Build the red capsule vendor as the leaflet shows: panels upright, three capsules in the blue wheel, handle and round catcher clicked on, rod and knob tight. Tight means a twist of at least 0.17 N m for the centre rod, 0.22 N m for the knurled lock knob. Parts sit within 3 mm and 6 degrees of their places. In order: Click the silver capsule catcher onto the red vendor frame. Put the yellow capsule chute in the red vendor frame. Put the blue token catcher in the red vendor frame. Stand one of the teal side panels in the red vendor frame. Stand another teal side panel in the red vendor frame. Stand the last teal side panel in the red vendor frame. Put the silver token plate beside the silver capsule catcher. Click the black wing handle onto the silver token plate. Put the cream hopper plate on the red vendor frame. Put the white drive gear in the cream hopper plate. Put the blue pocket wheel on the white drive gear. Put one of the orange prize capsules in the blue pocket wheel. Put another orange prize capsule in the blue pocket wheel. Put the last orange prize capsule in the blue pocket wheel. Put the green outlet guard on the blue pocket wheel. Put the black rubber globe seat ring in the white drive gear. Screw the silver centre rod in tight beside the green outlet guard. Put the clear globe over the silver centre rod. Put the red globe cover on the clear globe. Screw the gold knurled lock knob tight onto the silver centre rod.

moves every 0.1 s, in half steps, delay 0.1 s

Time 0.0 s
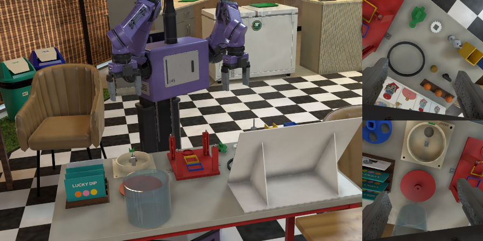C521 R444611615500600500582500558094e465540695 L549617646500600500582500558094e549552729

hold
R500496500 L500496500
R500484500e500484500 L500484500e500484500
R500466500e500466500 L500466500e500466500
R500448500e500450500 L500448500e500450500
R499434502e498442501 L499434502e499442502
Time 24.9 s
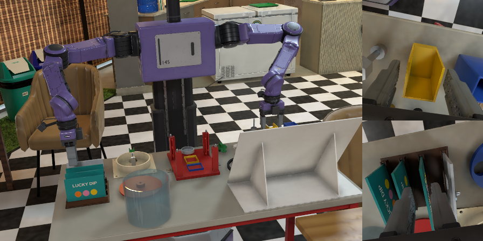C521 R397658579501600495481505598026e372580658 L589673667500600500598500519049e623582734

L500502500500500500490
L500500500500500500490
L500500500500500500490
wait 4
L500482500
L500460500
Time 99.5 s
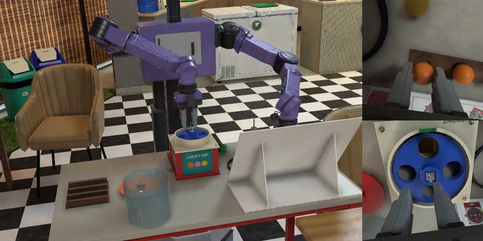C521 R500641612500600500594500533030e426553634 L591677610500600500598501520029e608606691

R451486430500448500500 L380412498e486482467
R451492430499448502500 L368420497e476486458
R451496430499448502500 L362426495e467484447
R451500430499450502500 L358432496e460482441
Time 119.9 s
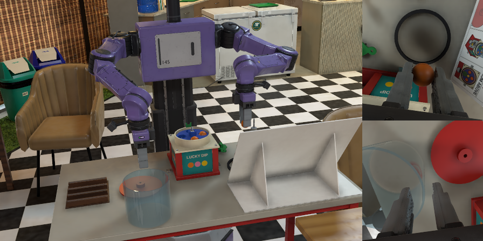C521 R462652557500600500481500598030e422581629 L551643615500600499519499402029e604598680

L352466501e421478426
L352470501e413482430
L350476502e406482435
L351486500e398488441
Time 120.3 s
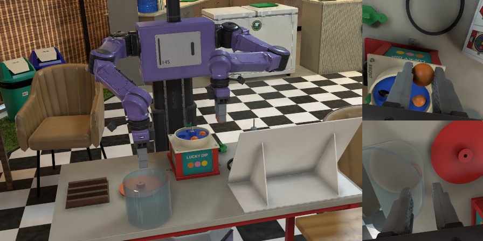C521 R462652557500600500481500598030e422581629 L528638615500600500519500402029e592594668

L351498500e390492447
L361522501e393510460
L375546501e400522472
L413562501e427536488
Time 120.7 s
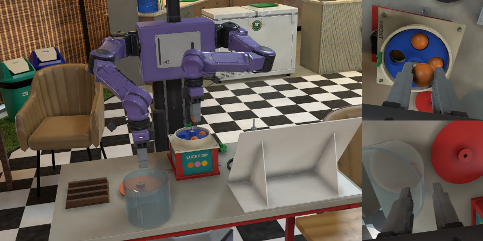C521 R461652557500600500481500598030e422581629 L504637615501600500519500402029e575593659

L450562501
L481548501
hold
hold
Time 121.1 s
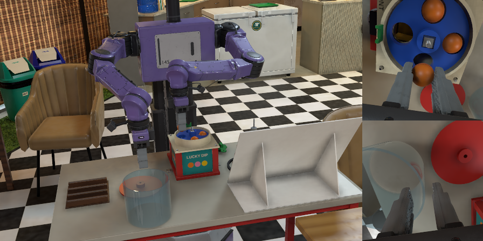C521 R461652556500600500481500598030e422581629 L493646615500600500519500402029e565598658

hold
hold
hold
L500512500502500501500
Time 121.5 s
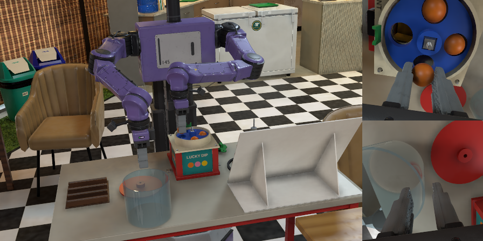C521 R461652557500600500481500598030e422581629 L493647615500600499519499402029e565599658

L502522501
L502530501
L502530501
L500522500
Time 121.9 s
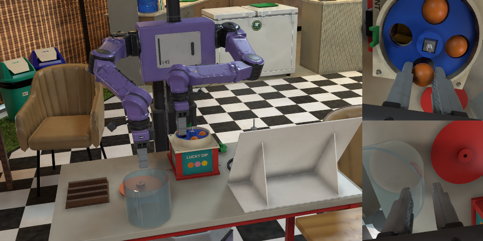C521 R462652557500600500481500598030e422581629 L493650615500600500519500402029e565600658

L500512500
hold
hold
hold
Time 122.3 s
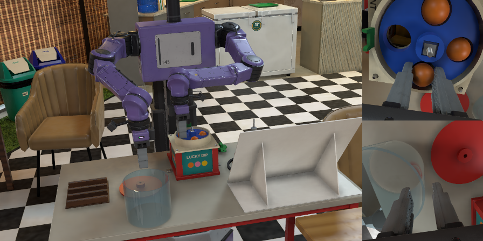C521 R461652557500600500481500598030e422581629 L493653615500600500519500402029e565601659

L500500500500500500510
L500500500500500500508
hold
hold
L502488501e500500500
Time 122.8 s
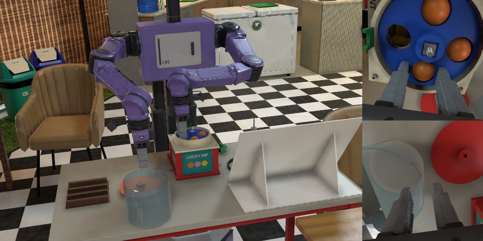C521 R461652557500600500481500598030e422581629 L493653615500600500519500402039e565601659

L502468501e501490496
L508446508500492500500e512476495
L519428520500478500500e531456494
L531428531500464500500e546450498
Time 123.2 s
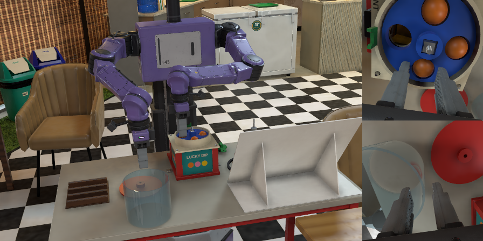C521 R461652557500600500481500598030e422581629 L494649615500600500519500402037e566600658

L541444540500454500500e557456505
L545466546500450500500e561468513
L547486548502448501500
L549498549502448499500
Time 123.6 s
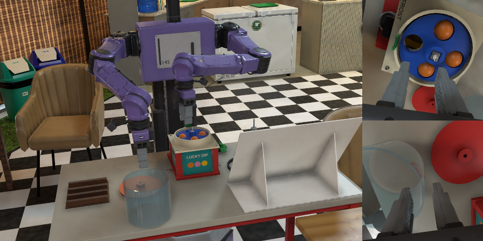C521 R461652557500600500481500598030e422581629 L499639621499600499540500408037e574593659

L549506549502446499500
L549512549502446499500e559492527
L547518548502446501500
L547524548502448501500
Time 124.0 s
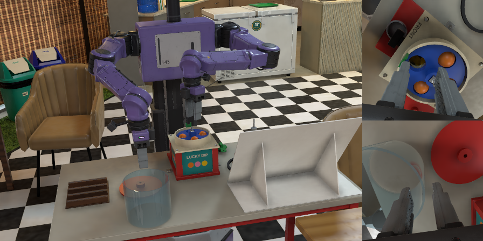C521 R461652557500600500481500598030e422581629 L506639628500600499564500423037e583590662

L547528548502448501500
L549530549501448498500e552502535
L549532549501446498500
L547538548500446500500
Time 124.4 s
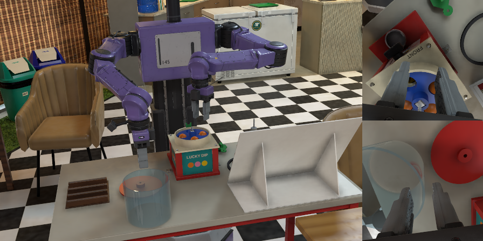C521 R462652557500600500481500598030e422581629 L514643635500600500584500445037e592590667

L547542546500448500500
L547546548502448501500e546512544
L547550548502448501500e543520547
L547556548502448501500
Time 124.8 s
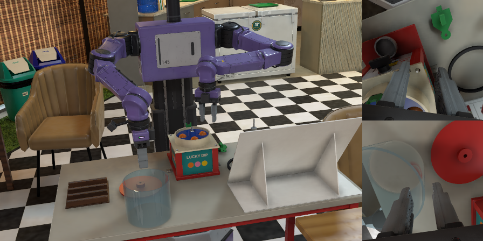C521 R461652557500600500481500598030e422581629 L521650643500600499596500472037e600591674

L547564548500448500500
L547578546500450500500
L545594546500450500500e530538556
L537598539500460500500e522544550
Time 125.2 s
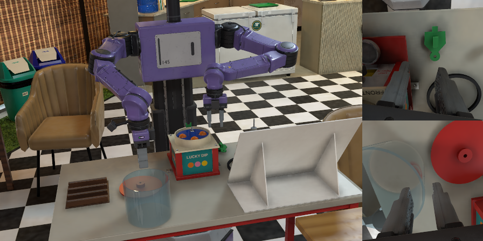C521 R462652557500600500481500598030e422581629 L529660650500600500600500500037e606594682

L525590528501472498500e509542534
L513566514
L507540506
L501518502500498500500
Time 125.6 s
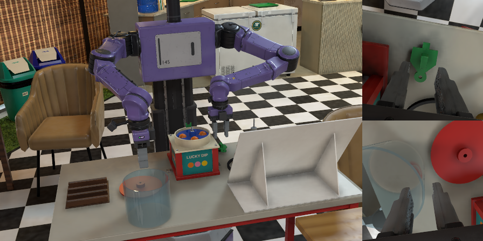C521 R462652557500600500481500598030e422581629 L534674655500600500598500518037e608601688

hold
hold
hold
L500516500
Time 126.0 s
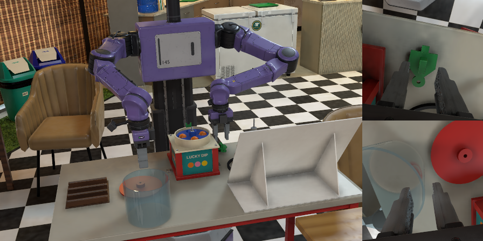C521 R461652557500600500481500598030e422581629 L534676656500600500598500519037e608602689

L500534500
L500546500
L500544500
L500530500
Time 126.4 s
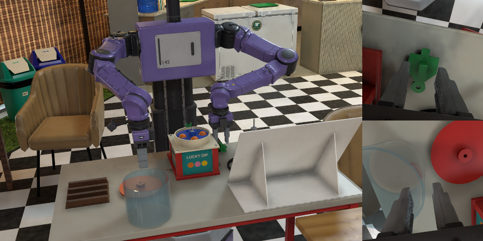C521 R461652557500600500481500598030e422581629 L534681656500600500598500519037e608603689

hold
hold
hold
hold
L500500500499500502463
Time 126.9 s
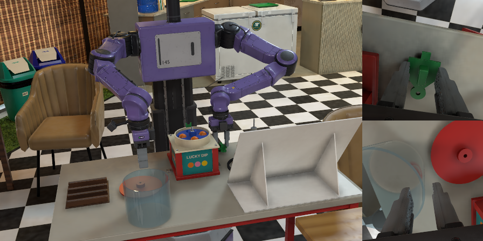C521 R461652557500600500481500598030e422581629 L534684656500600500598500519037e607605688

hold
hold
hold
hold
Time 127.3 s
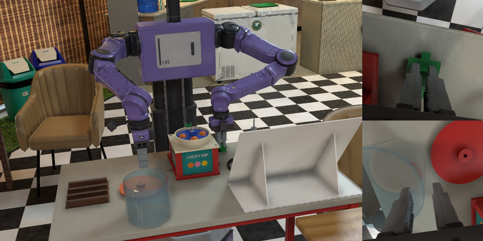C521 R462652557500600500481500598030e422581629 L534684656499600500598501519011e607605689

hold
L500482500e501498502
L498460499e506486500
L495426496e508472494
L492398492e506458485
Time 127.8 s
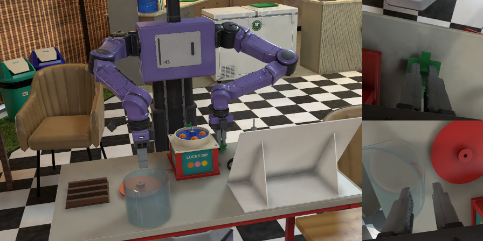C521 R462652557500600500481500598030e422581629 L534681656499600500598501519011e608604689

L482380483e499450473
L472372474e490444460
L456374463e471440440
L445380452e459442431
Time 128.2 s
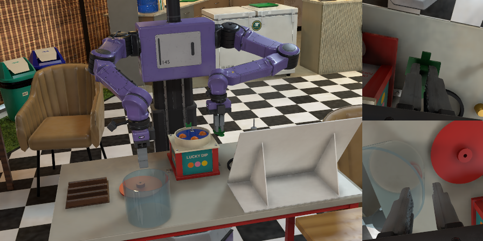C521 R462652557500600500481500598030e422581629 L531662653499600500598501519011e608597686

L433392442e443442422
L425402434e431446421
L415416426e420456422
L410428421e411464425
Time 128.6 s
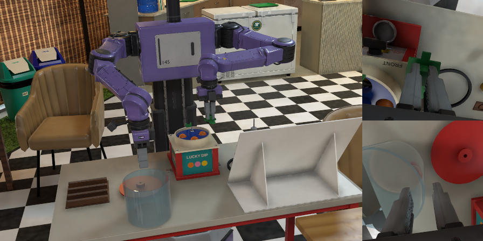C521 R462652557500600500481500598030e422581629 L521645643500600500598500519011e601588674

L405446416e403472432
L407464416e401482439
L425492434
L450514457
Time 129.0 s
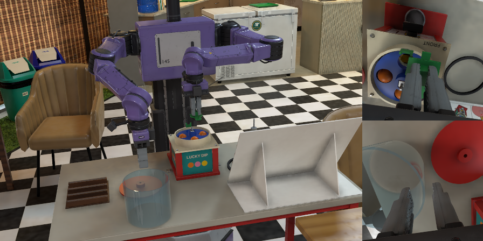C521 R461652557500600500481500598030e422581629 L506637630500600501598500519011e586583663

L475520478
hold
hold
hold
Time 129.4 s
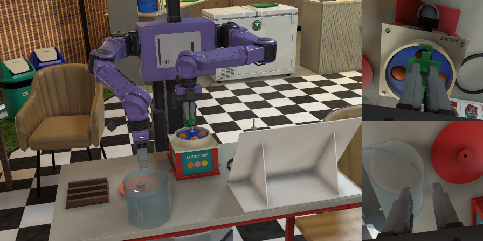C521 R462652557500600500481500598030e422581629 L501639626499600500598500519011e579584659

hold
L501510498
L501520498
L502528501
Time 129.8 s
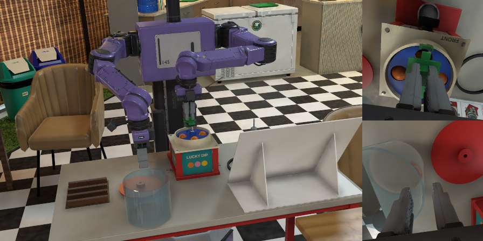C521 R461652557500600500481500598030e422581629 L501640626499600500598501519011e579584659

L500530500e496524501
L500530500
L500526500
L500520500
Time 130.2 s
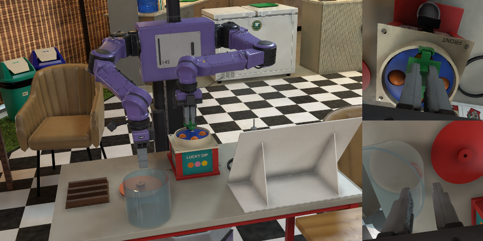C521 R461652557500600500481500598030e422581629 L502645626499600500598500519011e579587660

hold
hold
hold
L500502500501500498515
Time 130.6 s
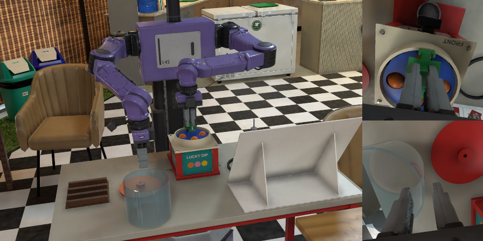C521 R461652557500600500481500598030e422581629 L501647626499600500598501519011e579588660

hold
hold
hold
L499494502
L501478502
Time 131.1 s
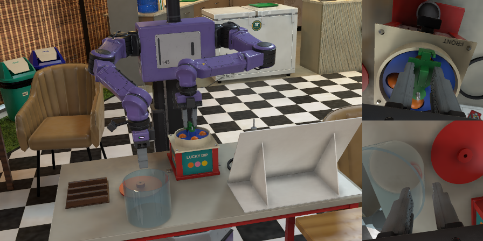C521 R461652557500600500481500598030e422581629 L501647626500600500598500519026e578588660

L508460500499502502504
L540452497e532476511
L579458493e564484530
L615484488e585502546
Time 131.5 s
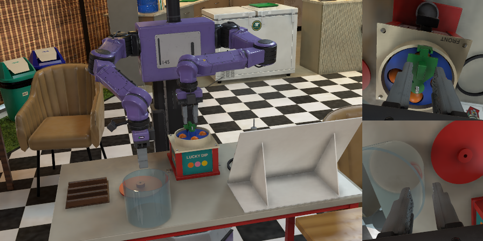C521 R461652557500600500481500598030e422581629 L503642626500600500598500518030e580585660

L634512487e594514559
L641538487e586528563
L641552487e581530568
L639562487e572532570
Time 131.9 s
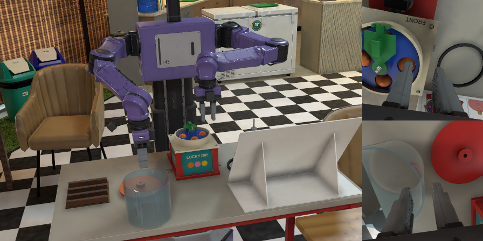C521 R462652557500600500481500598030e422581629 L522642624499600500598501518030e594587668

L638570488e564530570
L636574490501500498500e555532569
L634578489e546532565
L630584488e537532560
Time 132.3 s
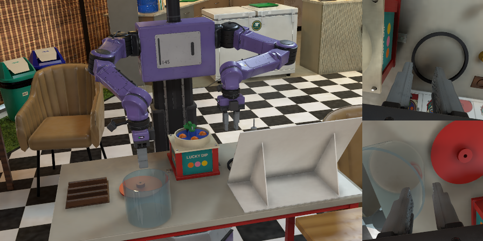C521 R461652557500600500481500598030e422581629 L543652622499600500598501518030e605592680

L624590489e529532554
L617596489e521530545
L606600492e513530535
L578592495e504530522
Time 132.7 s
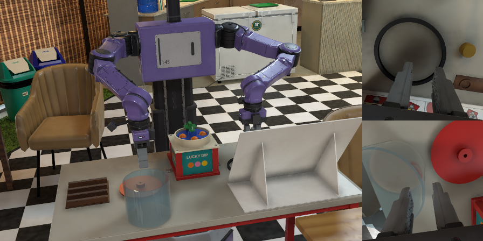C521 R462652557500600500481500598030e422581629 L563666620499600501598501518030e610597688

L549578497
L521552498
hold
hold
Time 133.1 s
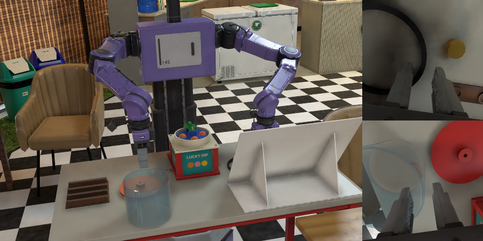C521 R462652557500600500481500598030e422581629 L574679619500600501598500518030e610601691

L500502500
hold
hold
L500514500498498499500
L500528500
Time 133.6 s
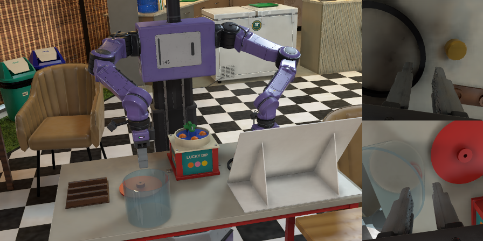C521 R462652557500600500481500598030e422581629 L574681619500600500598500518030e610601691

L500540500
L500538500
L500526500
hold
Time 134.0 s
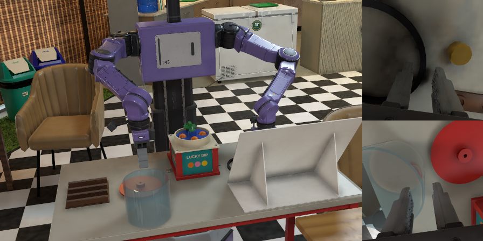C521 R462652557500600500481500598030e422581629 L574685619500600500598500519030e609603690

hold
hold
L500500500500500500470
hold
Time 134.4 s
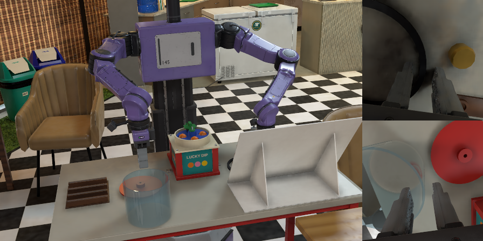C521 R461652557500600500481500598030e422581629 L574687619500600500598500519030e609604690

L500502500
hold
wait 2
L500482500
L498460499e507488504
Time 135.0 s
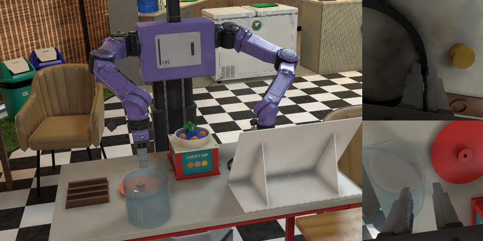C521 R461652557500600500481500598030e422581629 L574687619500600500598500519008e609604690

L496422499e514474508
L492392500e518464509
L484370500e518454503
L472362503e514448495
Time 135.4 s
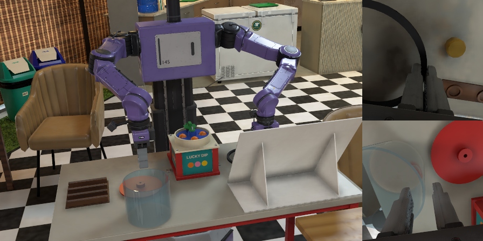C521 R462652557500600500481500598030e422581629 L573675619500600499598500519008e611600691

L456362502e504452485
L439368502
L422378503
L406392503
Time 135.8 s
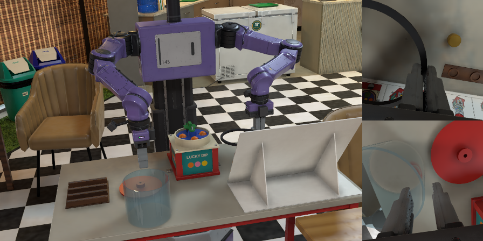C521 R462652557500600500481500598030e422581629 L566654619500600499598500519008e612593690

L389408504e465462440
L377426503e454468433
L366448504e443476428
L360470505e432486425
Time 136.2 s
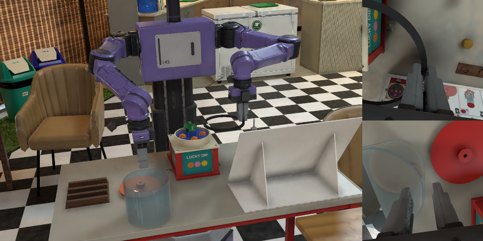C521 R462652557500600500481500598030e422581629 L549640620500600500598500519008e608586682

L360494505e425496427
L368516505e424508435
L399532503
L437542503
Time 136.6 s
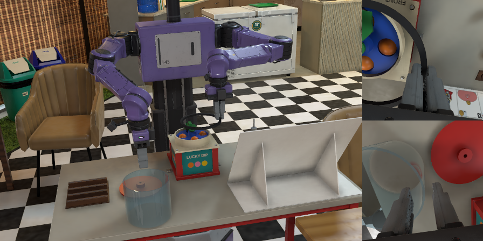C521 R461652557500600500481500598030e422581629 L527639620501600500598499519008e597585670

L468534502
L489522501
hold
hold
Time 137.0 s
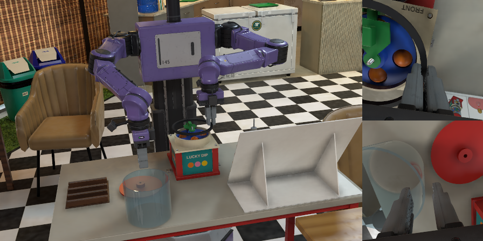C521 R462652557500600500481500598030e422581629 L522644620500600500598500519008e592587667

hold
hold
L500508500502500501500
L498516499
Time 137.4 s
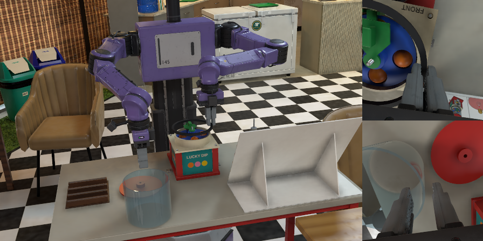C521 R461652557500600500481500598030e422581629 L522644620500600500598500519008e592587667

L498522501
L498520501
L500516500501500498500
L500512500501500496500
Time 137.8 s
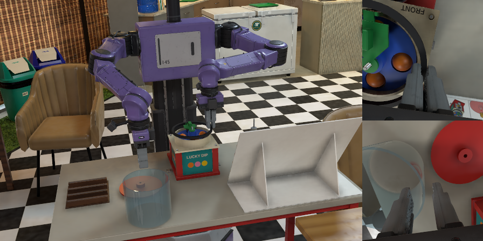C521 R461652557500600500481500598030e422581629 L521647620500600501598500519008e591589667

L500508500502500494500e488504492
L500508500502500492500e488504492
L500508500502500492500
L500508500500500492500
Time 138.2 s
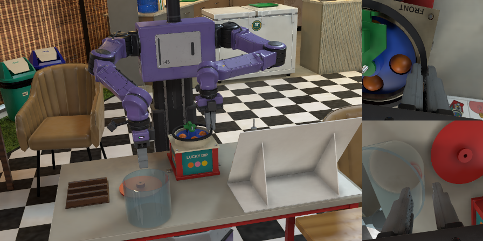C521 R462652557500600500481500598030e422581629 L521649620503600502598497519008e590589666

L500506500500500492500
L500506500
L500504500501500496500
hold
